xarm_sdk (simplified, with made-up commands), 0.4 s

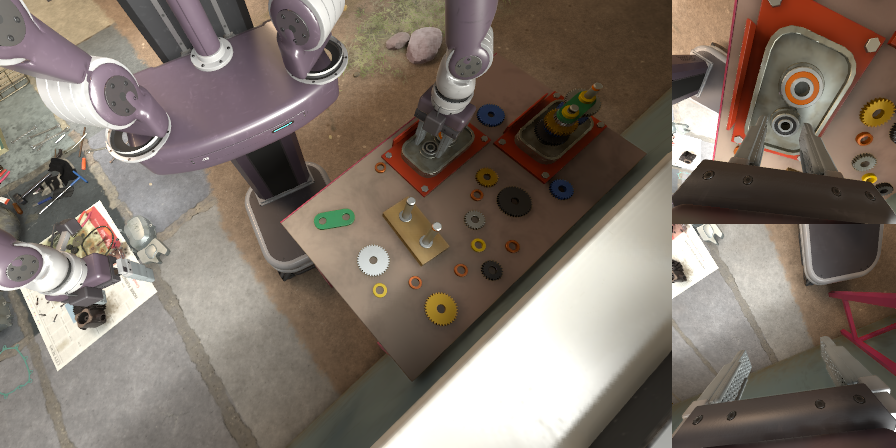R 284 -362 861, 0 0 -100, 0 100 0, 94. L 281 353 870, 3 -7 -100, 90 43 0, 44. Base. Camera 567 42 1453, -34 7 -94, 42 91 -8
right.set_servo_cartesian([283.9, -362.0, 861.2, 180.0, -0.1, -180.0])
right.set_gripper_position(850)
left.set_servo_cartesian([280.7, 352.6, 869.6, -180.0, 4.6, 115.3])
left.set_gripper_position(399)
base.move(0.0, 0.0, 0.0)

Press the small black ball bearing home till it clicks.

right.set_servo_cartesian([283.9, -361.8, 861.3, 179.9, -0.1, -180.0])
left.set_servo_cartesian([281.2, 353.4, 871.4, -180.1, 0.2, 115.3])
base.move(0.0, -0.1, 0.0)
